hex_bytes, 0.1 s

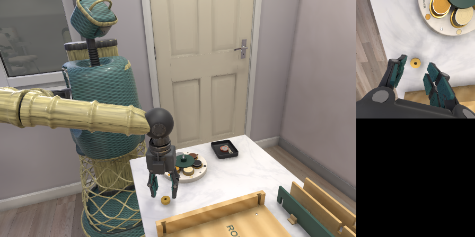R -72 513 572, 0 100 0, 99 0 -13, 52. Camera 574, -2 43 90, 100 6 0

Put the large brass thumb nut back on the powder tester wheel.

8057FD80C800800800892
